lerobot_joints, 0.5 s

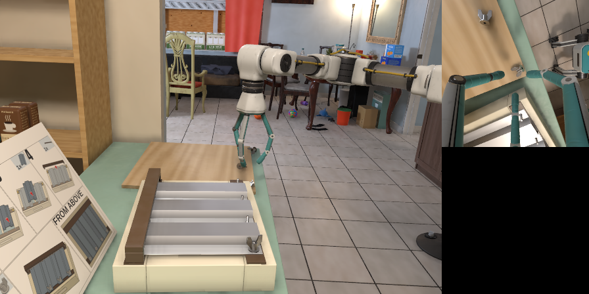R joints 98 40 -84 100 92 -96 -76, 636 -168 99, 0 1 -100, -73 69 0, 50, tips 0 -31 199, 27 16 200, -27 15 199. Torso joints 259. Base. Camera 517 855 483, 18 -93 -32, -98 -21 4
{"j1.pos": 97.6, "j2.pos": 39.9, "j3.pos": -84.2, "j4.pos": 100.1, "j5.pos": 91.6, "j6.pos": -95.9, "j7.pos": -76.4, "grip.pos": 29, "thumb_x.pos": 0.0, "thumb_y.pos": -31.1, "thumb_z.pos": 199.3, "index_x.pos": 27.2, "index_y.pos": 15.8, "index_z.pos": 199.7, "middle_x.pos": -27.4, "middle_y.pos": 15.5, "middle_z.pos": 199.5, "t1.pos": 259.3, "forward.pos": 0.0, "left.pos": 0.0, "turn_left.pos": 0.0}

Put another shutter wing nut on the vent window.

{"j1.pos": 94.5, "j2.pos": 47.7, "j3.pos": -84.2, "j4.pos": 89.4, "j5.pos": 88.2, "j6.pos": -94.2, "j7.pos": -95.1, "grip.pos": 29, "thumb_x.pos": 0.0, "thumb_y.pos": -31.0, "thumb_z.pos": 199.7, "index_x.pos": 27.4, "index_y.pos": 16.1, "index_z.pos": 199.8, "middle_x.pos": -27.7, "middle_y.pos": 15.7, "middle_z.pos": 199.6, "t1.pos": 261.0, "forward.pos": 0.0, "left.pos": 0.0, "turn_left.pos": 0.0}
